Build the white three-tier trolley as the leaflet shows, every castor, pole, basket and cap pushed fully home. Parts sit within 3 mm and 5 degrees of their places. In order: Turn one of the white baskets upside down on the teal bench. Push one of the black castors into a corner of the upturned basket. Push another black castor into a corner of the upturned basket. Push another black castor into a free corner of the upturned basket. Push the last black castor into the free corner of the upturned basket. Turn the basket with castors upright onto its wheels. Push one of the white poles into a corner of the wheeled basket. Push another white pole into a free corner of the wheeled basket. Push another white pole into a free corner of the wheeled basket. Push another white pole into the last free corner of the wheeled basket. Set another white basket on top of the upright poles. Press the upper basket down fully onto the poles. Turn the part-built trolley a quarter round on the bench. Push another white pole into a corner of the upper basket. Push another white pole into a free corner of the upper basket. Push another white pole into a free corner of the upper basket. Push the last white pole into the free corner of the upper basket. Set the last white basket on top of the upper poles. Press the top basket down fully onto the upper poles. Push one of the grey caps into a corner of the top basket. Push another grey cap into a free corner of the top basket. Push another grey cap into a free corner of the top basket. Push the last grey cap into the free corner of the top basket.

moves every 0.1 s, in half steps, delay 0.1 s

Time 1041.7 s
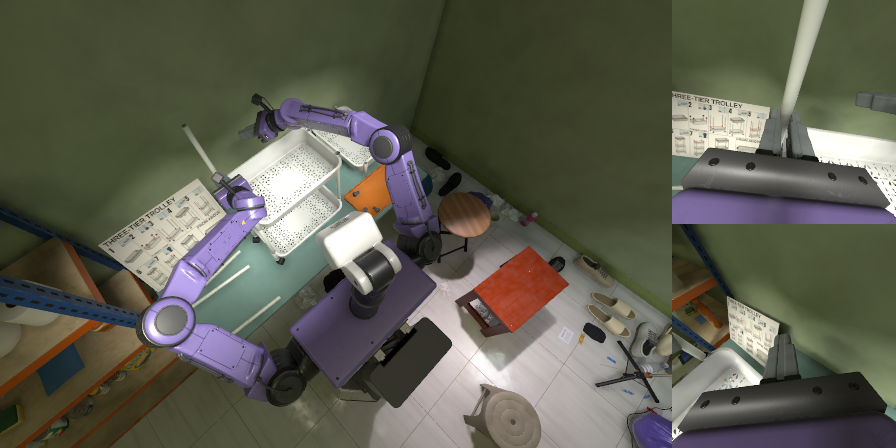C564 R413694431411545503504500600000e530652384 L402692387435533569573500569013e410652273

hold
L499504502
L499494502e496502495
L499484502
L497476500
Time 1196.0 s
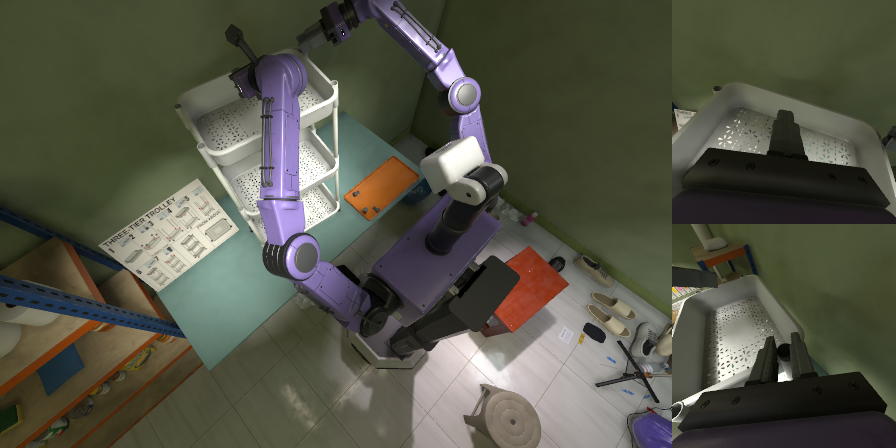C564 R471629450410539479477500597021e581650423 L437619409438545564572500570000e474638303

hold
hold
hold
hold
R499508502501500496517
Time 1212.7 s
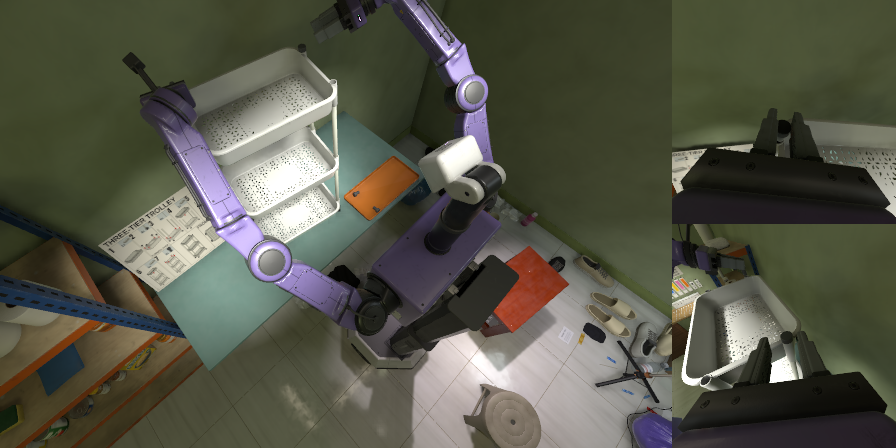C564 R482622453411540479477500597038e585648423 L395623402457541580588500547021e458654307

L498516499
L498512499
hold
hold
hold
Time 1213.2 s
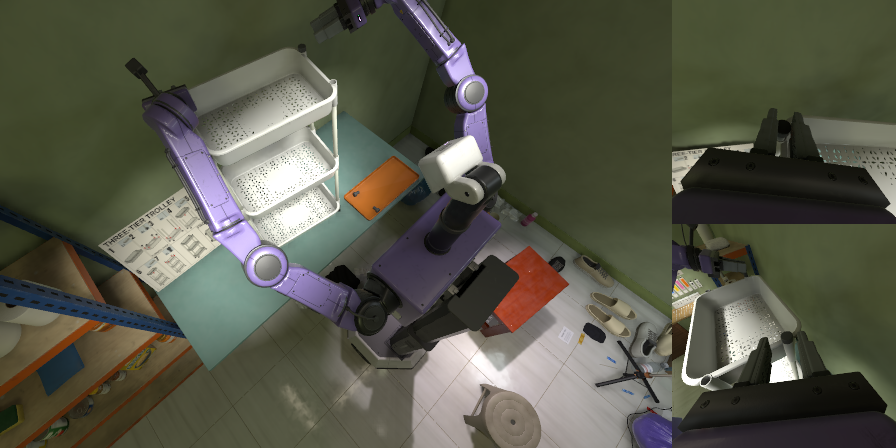C564 R481622453411540479477500597038e585648423 L395626402457541580588500547021e456656304

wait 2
L500504500
L500508500
L500516500
L500524500
L500530500
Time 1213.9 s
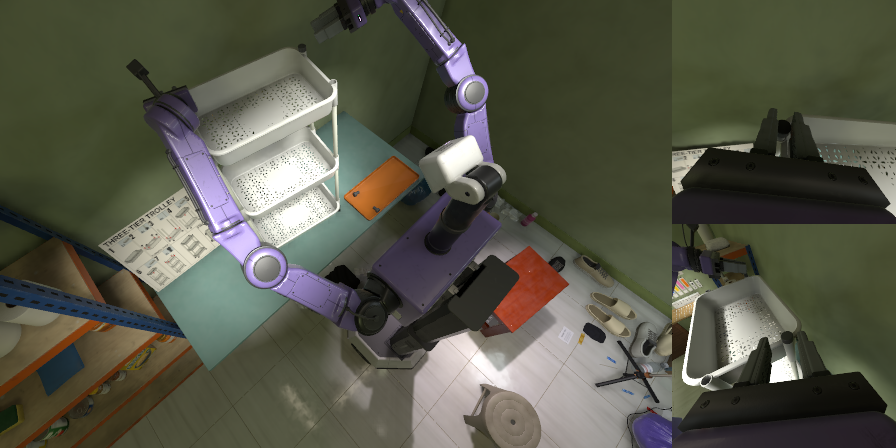C564 R482622453411540479477500597038e585648423 L395626402457541580588500547021e455656303

L499534502
L498534503
L495534504
hold
hold
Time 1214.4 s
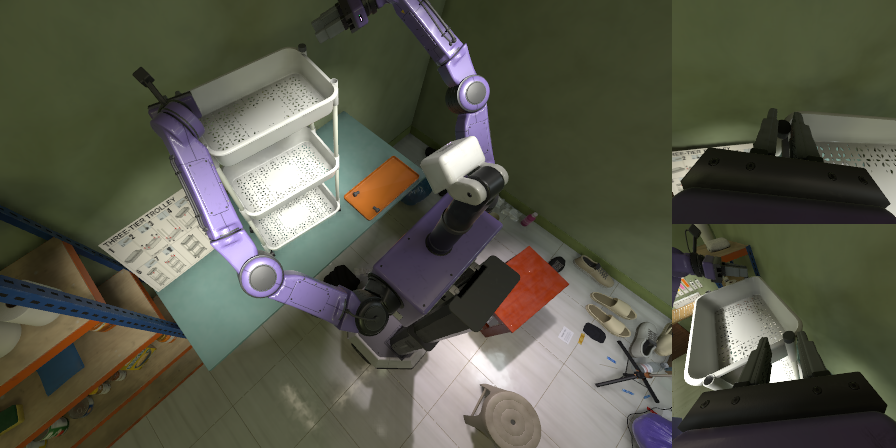C564 R482622453411540479477500597038e585648423 L396629402456539581588500547021e453658299

hold
R493502503
hold
hold
hold
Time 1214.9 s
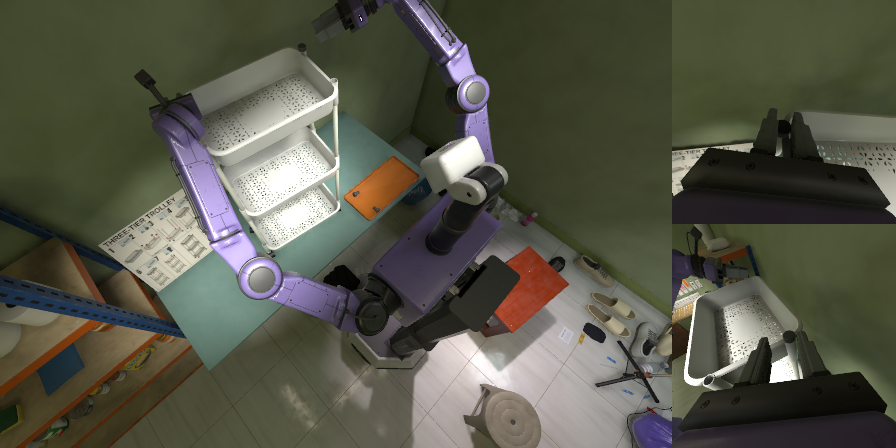C564 R482622453411540479477500597038e585648423 L396630402456539581588500547021e452659299

hold
L497510505
L499506502497500498517
L500502500
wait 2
L505494496
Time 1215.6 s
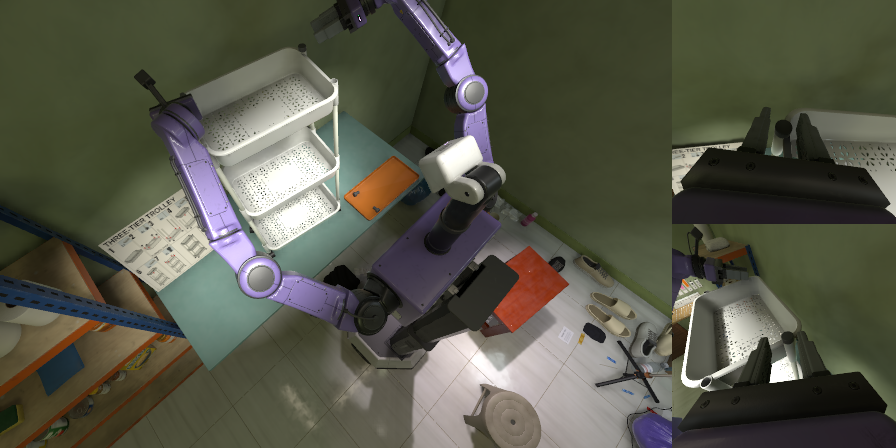C564 R481622453411540479477500597038e585648422 L395631402457541580588500547038e452659299

L509492491
L510488485
L515478469
L522466455
L527460448
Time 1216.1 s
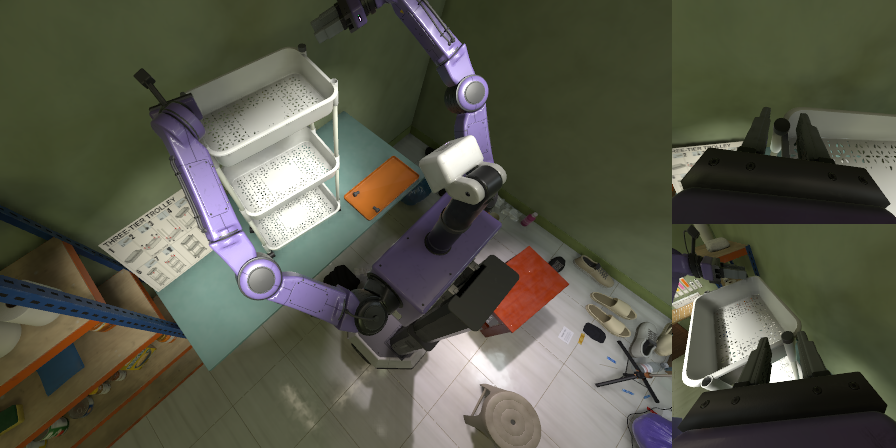C564 R482622453411540479477500597038e585648422 L396630401457541580588500547038e452658298

L527462451
L520472465
hold
hold
hold
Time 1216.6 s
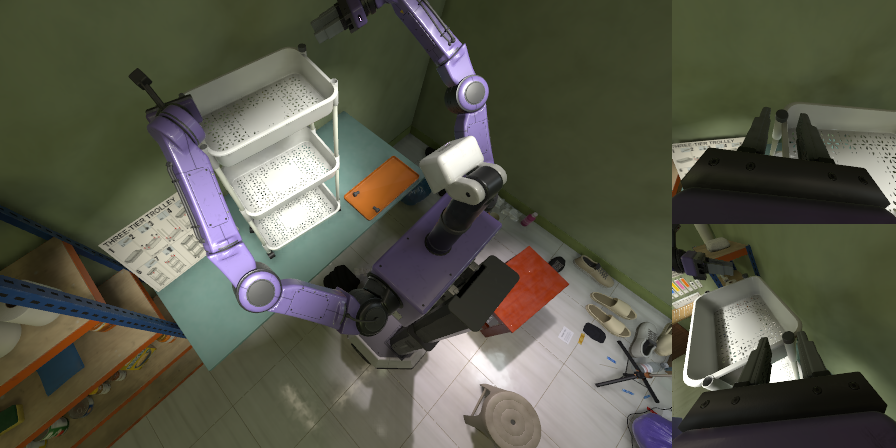C564 R482622453411540479477500597038e585648422 L401623392457541580588500547038e453656292

hold
hold
R504502498503498500512
R508508496504494498500
R512522494508490499500
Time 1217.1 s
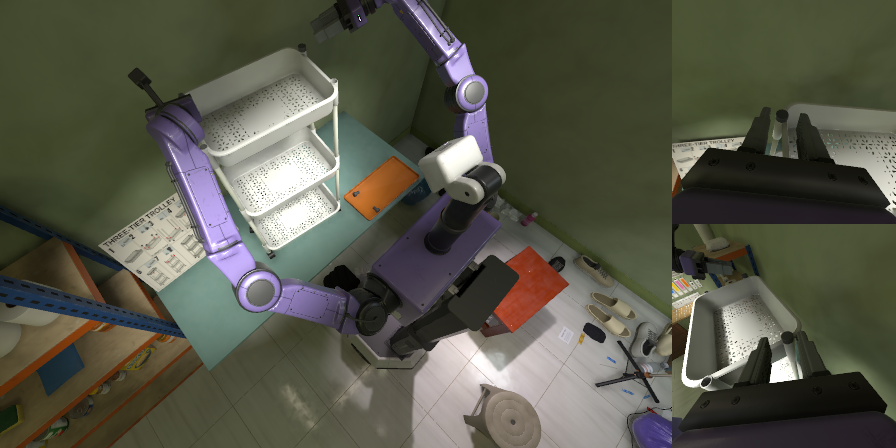C564 R482622453411540479477500597047e585648423 L401623392457541580588500547038e453656292

R516542492512484496500
R521572491518476495500e539526535
R527600490523468492500
R531624487527462490500
R532640486530458489500
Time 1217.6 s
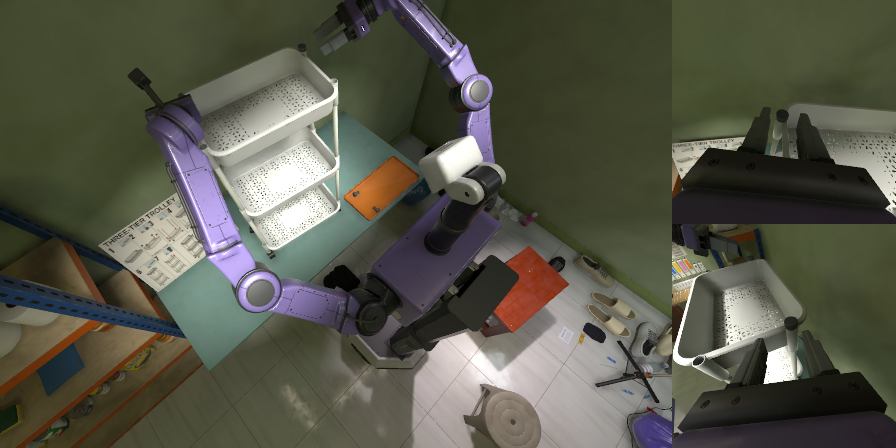C564 R484631451415544473467493594050e590651426 L401623392457541580588500547038e453656292

R533646484530456489500
R533650484530454489500
R533650484531454487500e527550531
R533650484531454487500 L501500498
R534650487532456489500
